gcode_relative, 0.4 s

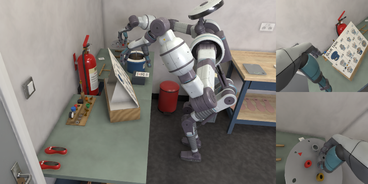R 848 -325 197, 0 0 -100, 90 -43 0, 23, tips 21 35 153, 31 80 155, 5 78 154. L 473 620 464, 1 0 -100, -100 0 -1, 119, tips 21 14 152, 30 -130 154, 6 -130 154. Base. Camera 214 1680 1006, 19 -81 -56, -97 -24 3

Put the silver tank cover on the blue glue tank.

T1 G91 G1 X-11.0 Y15.8 Z16.4 A-0.2 B-0.1 C16.6 S8.7
